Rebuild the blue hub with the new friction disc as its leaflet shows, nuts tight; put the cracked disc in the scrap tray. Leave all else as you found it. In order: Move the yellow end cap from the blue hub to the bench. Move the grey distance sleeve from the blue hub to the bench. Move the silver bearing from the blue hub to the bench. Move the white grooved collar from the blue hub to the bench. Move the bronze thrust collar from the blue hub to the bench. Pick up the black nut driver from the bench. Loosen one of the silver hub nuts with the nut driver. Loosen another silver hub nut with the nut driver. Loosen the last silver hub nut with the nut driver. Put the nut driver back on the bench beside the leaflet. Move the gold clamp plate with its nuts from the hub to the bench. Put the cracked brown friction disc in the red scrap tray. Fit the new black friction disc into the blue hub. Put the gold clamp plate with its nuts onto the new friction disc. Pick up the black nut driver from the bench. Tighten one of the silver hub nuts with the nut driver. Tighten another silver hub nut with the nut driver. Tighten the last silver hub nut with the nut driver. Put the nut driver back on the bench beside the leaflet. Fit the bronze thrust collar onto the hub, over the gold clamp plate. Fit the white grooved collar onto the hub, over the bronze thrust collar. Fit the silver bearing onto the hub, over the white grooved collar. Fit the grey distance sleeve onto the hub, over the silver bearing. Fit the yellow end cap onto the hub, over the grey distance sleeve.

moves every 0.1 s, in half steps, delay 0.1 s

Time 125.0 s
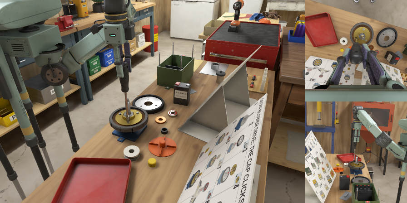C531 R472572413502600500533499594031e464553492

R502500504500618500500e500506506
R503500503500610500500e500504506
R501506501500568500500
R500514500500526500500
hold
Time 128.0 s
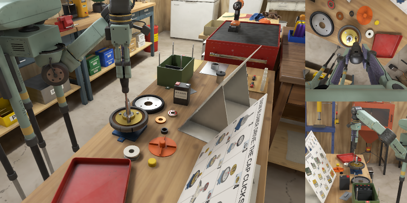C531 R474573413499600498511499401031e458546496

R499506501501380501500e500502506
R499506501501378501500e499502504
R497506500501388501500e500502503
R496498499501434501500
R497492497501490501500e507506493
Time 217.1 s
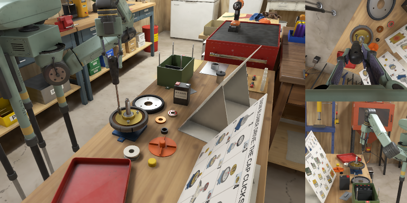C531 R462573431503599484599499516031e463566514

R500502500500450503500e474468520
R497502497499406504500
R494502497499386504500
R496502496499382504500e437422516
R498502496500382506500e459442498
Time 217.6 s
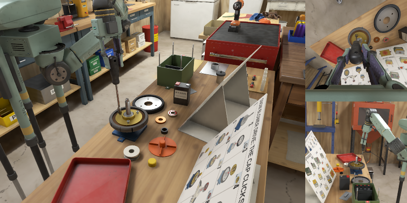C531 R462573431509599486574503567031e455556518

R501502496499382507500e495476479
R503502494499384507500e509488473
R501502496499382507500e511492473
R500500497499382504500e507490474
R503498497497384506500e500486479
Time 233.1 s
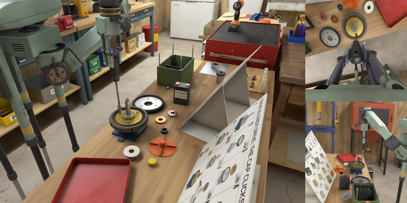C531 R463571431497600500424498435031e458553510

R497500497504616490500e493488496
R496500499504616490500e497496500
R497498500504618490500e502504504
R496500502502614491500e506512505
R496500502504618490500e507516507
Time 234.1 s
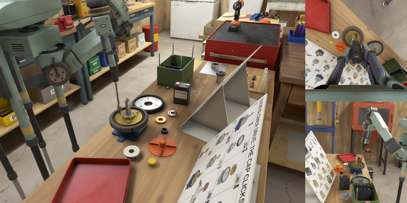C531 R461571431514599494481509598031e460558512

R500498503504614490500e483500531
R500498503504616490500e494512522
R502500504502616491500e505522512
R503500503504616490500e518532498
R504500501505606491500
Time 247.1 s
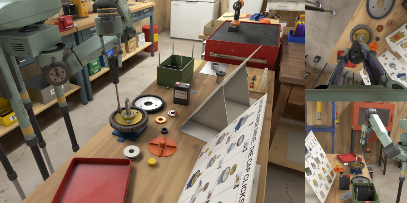C531 R462572431504598483599499515031e463566515

R500502497500450503500e474466517
R499502499499406504500
R497502497497384506500e440428527
R499502499499382507500
R500504497499380507500e460446499
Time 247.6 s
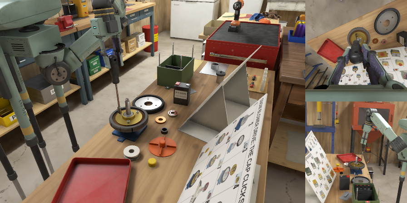C531 R462572431510599487567503574031e454555519

R500504497499382507500e495478482
R503504497499382507500e507488474
R503504497499384507500e512494475
R501504499497382506500e507492477
R503504500499382507500e502488480
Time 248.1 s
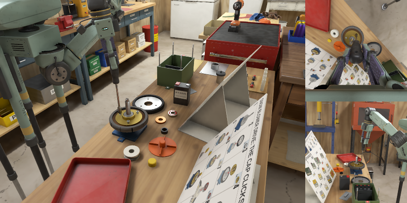C531 R462572430513599498463506593031e450547515

R504504498498382509500e506494481
R503504500499384507500e510500482
R503504500499382507500e511504485
R503504500497380506500e510506492
R503504503497380506500e504504498
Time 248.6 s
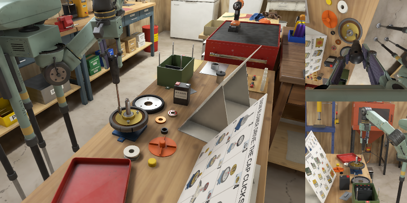C531 R463572430504600505400503508031e452545510

R503504503496382507500e500504506
R503504503497382506500e496504510
R503504503499382507500e495502514
R503504503499382507500e491502519
R500504503497384506500e487502523
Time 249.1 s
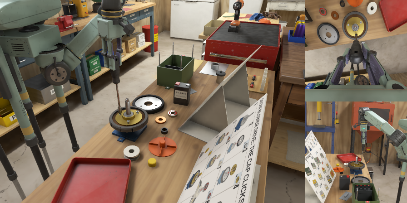C531 R463572430493600500448497414031e451545512

R500502503497380506500e484502526
R500502503497382506500e483500528
R499502501499380507500e482500529
R499502501497384506500e482500526
R499502501497384506500e481500524
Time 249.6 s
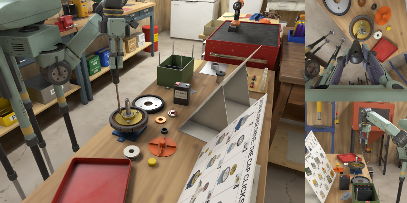C531 R463572431493599489554494416031e447545518

R497502503497392506500e484500521
R496494504497436503500e497510516
R495488509496492499500e523532507
R497490506497552494500e555554487
R503496503502596491500e564554468
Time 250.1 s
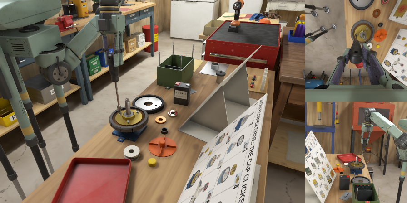C531 R462571432498598482589493455031e446548523

R504500498505614491500
R500500497505616491500e547532457
R500500497504614490500e528514466
R501500499504616490500e511494473
R501500499504616490500e495478485
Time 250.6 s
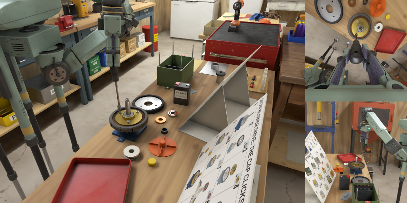C531 R463571432492599492504492400031e460559514

R500498497504616490500e487470491
R500498497502616491500e484470494
R500500497502616491500e486476495
R499500499502614489500e490484496
R499498499502616489500e494490497
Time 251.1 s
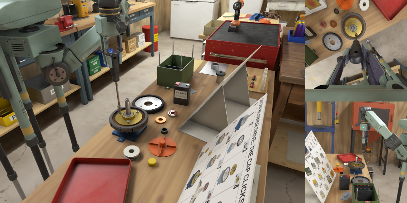C531 R463571431498600501413499451031e457552510

R497498500504616490500e497494500
R499500499505618491500e501502501
R497500500505618491500e504510504
R497500500502616491500e507516507
R497500500502618491500e510522509
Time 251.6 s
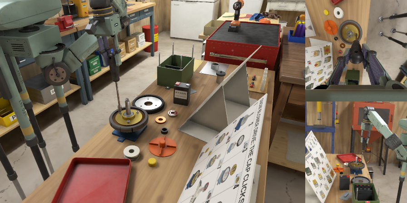C531 R462571431510600501416508554031e457552510

R499500501504618490500e513526506
R499500501505614491500e513528506
R499500501505618491500e509526511
R499500501504616490500e490506526
R500498503504616490500e480496534
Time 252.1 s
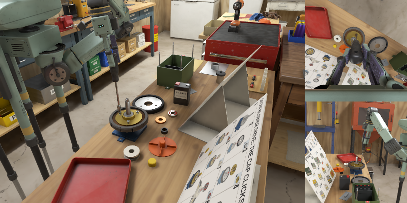C531 R462571431514599490512508599031e460559513

R500498503504616490500e487502526
R500500503502614491500e512528505
R501500501504618490500e528542490
R503502500504612490500e529538483
R503508494504570496500e512512489
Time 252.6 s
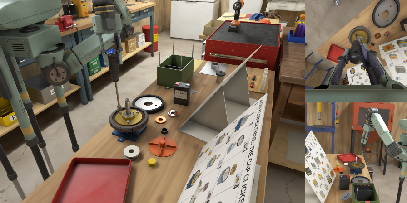C531 R462571432507598481593500536031e460563517

R502512491507522501500e498490496
R503508494e494486497
hold
R500504500500500500500
hold
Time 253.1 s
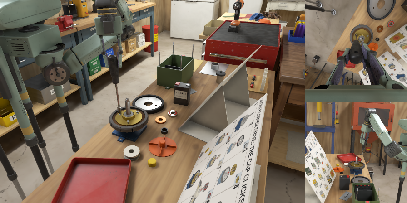C531 R462572431504599484599499516031e461564515

hold
R501502499499468501500
R500502497499422504500
R499502499497390506500e443432527
R499502499497382506500
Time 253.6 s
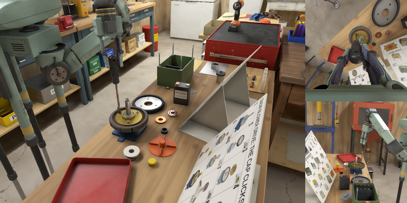C531 R462572430507599485586502551031e458560517

R500504497497382506500e456444504
R500504497499380507500e489474485
R501504499499380507500e506488476
R501504499498382509500e510492474
R503504500498380509500e509490475
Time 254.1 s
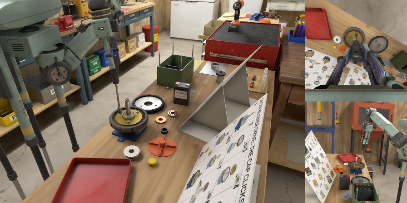C531 R462572430513599495492506599031e450548517

R503504497499382507500e502484477
R503504500499384507500e503490479
R503504500499380507500e509498481
R503504500498382509500e511504485
R501504501499384507500e508504491
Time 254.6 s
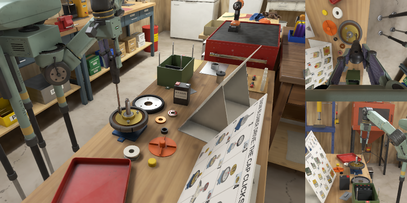C531 R463572430507600504407505537031e451545511

R501504501497380506500e506504497
R501504501496382507500e503504503
R503504503498380509500e499504507
R501504501496382507500e496504513
R500504503497380506500e494504519
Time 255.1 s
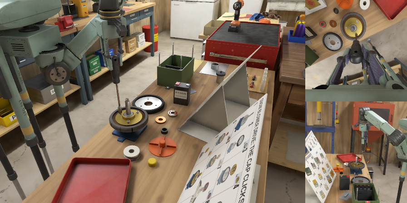C531 R463572430495600503426498433031e452545511

R500504503497384506500e490502520
R500504503496382507500e486502525
R501504501497384506500e483500525
R500504500497382506500e483500525
R499502501497380506500e482500526
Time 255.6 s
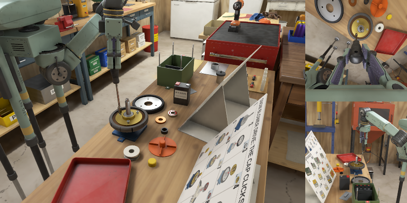C531 R463572431491599492527494404031e448545516

R499502501497382506500e482500526
R499502501497382506500e483500522
R497498503496418504500e494508516
R496490507494470500500e508520512
R496488507497530497500e542544495
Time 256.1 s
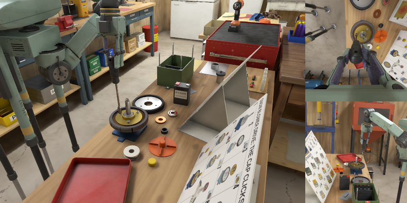C531 R462572431498599483593495463031e444546523

R499492504501582493500e568560473
R503500500502608491500e562548461
R501500499504618490500
R501500499504618490500e536522460
R501500499504616490500e518504468
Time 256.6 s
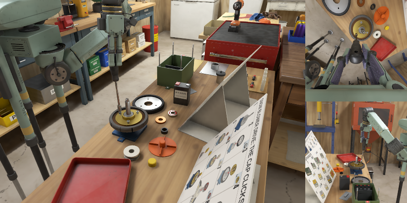C531 R462571432493599488535491407031e458558517

R501500499504616490500e503484479
R500500497504616490500e489470488
R499500499504618490500e485468492
R500498500502616489500e485474492
R501498499502616489500e488478495
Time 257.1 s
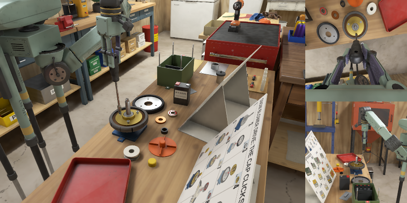C531 R462571432495600500432496427031e458554511

R499500499504616490500e493486496
R499500499504616490500e496492499
R499500499504616490500e499500501
R499498499504614493500e503506503
R499498499504616493500e507514504
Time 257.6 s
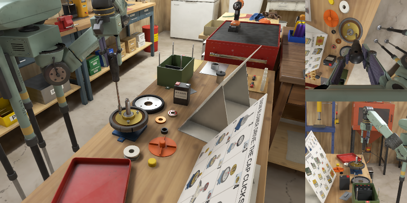C531 R462571431506600502401506516031e457551510

R499500501504616490500e510520507
R499500501504616490500e510524509
R499500501504616490500e512526508
R497500500504616490500e515530508
R497500500505618491500e498514520
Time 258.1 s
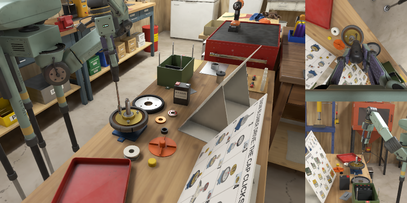C531 R462571431514599493479510597031e459557512

R499500501505618491500e480496531
R500498503502614491500e484502529
R500498503502618491500e502518515
R501500501504616490500e520534496
R500500500504616490500e530542484
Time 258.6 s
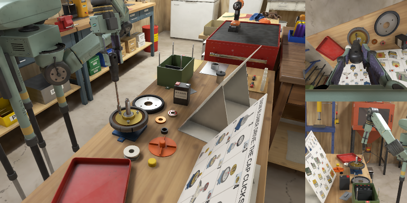C531 R462571432510598483577503563031e458560518

R503504497504588493500e519524485
R504512493507540498500e503496494
R502512491e494486497
Re497494500
R501504499500500500500
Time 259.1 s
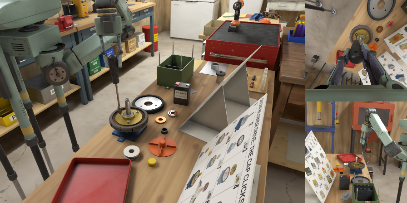C531 R462572431504599484598499518031e462564515

hold
hold
R500504500499468501500
R500502497497422506500e460454526
R500502497497390506500
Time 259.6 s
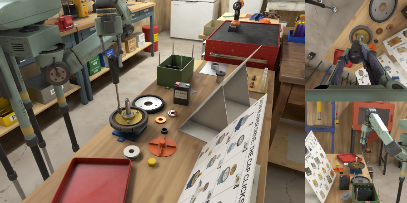C531 R462572431505599484594500533031e461562516

R499502499497380506500
R500504497497382506500e459448503
R501504499497382506500e491476486
R501504499497382506500e506488478
R504504498497380506500e509492475
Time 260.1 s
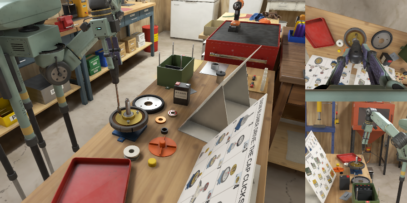C531 R462572430513599492514506599031e450548518

R504504498499380507500e507490474
R503504500499380507500e500486479
R501504501497384506500e502490483
R501504501497380506500e508498483
R503504500499384507500e509502484
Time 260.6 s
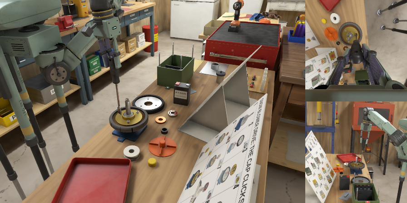C531 R463572430509600502423506564031e451545512

R503504500499382507500e508502488
R501504501499384507500e506502497
R501504501499382507500e503504503
R502504504499384507500e499504507
R500504503498384509500e495504514
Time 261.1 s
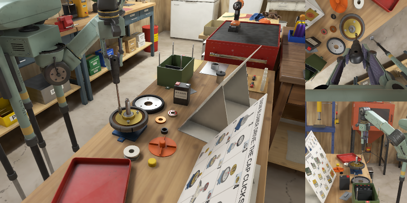C531 R463572430498600504413500451031e452545510

R500504503498380509500e491502519
R499504501499382507500e490502520
R499504501499384507500e487502523
R499504501498382509500e486502525
R499504501498382509500e484502526
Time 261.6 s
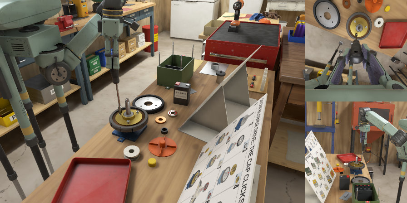C531 R463572431492599494505495400031e449545515

R499504501498380509500e483502528
R499504501498382509500e483502525
R499502499496382507500e484502521
R496498502496416504500e495508517
R496490507494468500500e509520514
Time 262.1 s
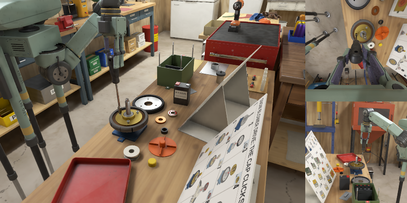C531 R463572431497599485586495450031e444545522

R498488509496530496500e544548496
R499494504501582493500e568562473
R501500499504610493500e562548461
R501500499505616491500
R500500500504616490500e536522463
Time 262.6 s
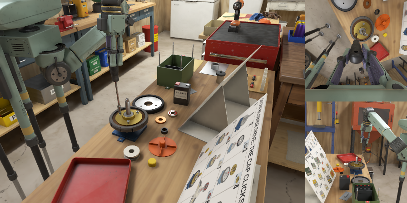C531 R462571432494599486555492417031e455556519

R501500499504616490500e520506469
R501500499504616490500e502486480
R500498500504618490500e489474488
R500498500502618489500e484468494
R501500499502616489500e486472495
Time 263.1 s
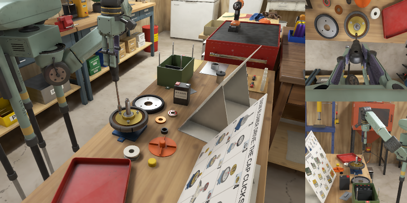C531 R462571432494600498450495414031e459556511

R500500500504614490500e488478495
R500500500504616490500e493486496
R499498499502616491500e496494499
R499498499502618491500e499500501
R499500499504618490500e503506503
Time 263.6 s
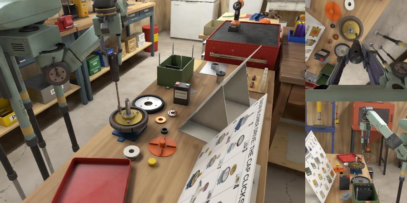C531 R462571432504600502400504504031e457551510

R500500500504616490500e507512504
R500500500504618490500e509518505
R500500500505616491500e510524507
R497500500505616491500e513528506
R497498500504616490500e512526508
